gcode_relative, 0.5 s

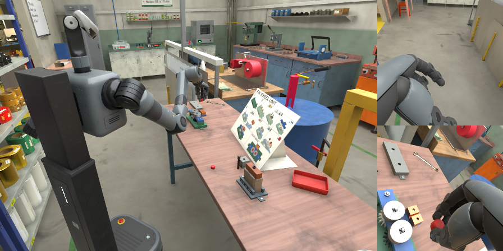R 684 -209 1010, 2 0 -100, 100 -7 2, 12, tips 16 34 123, 25 63 125, 6 62 124, -14 43 56. L 412 537 937, 50 -38 -78, -51 -86 9, 36, tips 17 -10 123, 27 -82 125, 6 -44 75, -13 -40 66. Base. Camera -499 -844 1485, 76 47 -44, 52 -86 -3

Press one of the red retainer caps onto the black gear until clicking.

T1 G91 G1 X4.5 Y25.5 Z-41.5 A2.0 B-9.4 C-5.9 S0.0
T2 G91 G1 X0.0 Y0.0 Z0.0 A0.0 B0.0 C0.0 S36.3
